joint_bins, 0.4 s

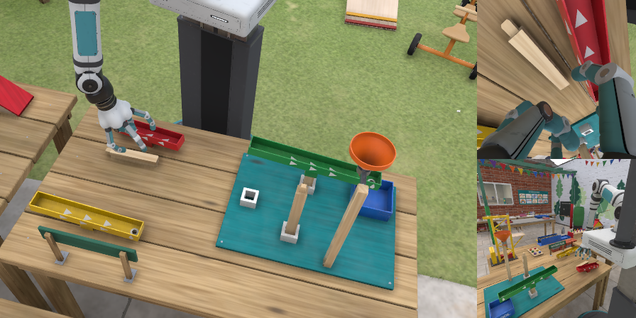R joints 13 57 114 35 26 -152, 435 -21 111, -15 29 -94, -23 92 32, 98, tips 0 28 100, 43 -14 147, 42 57 147, -42 58 147, -43 -14 146. Torso joints 815. Base. Camera 1148 638 1193, -58 -24 -78, -45 89 6

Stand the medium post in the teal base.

155 149 104 134 132 97 158 128 128 129 128 128 128 128 128 128 128 128 128 128 128 128 128 128 128 128
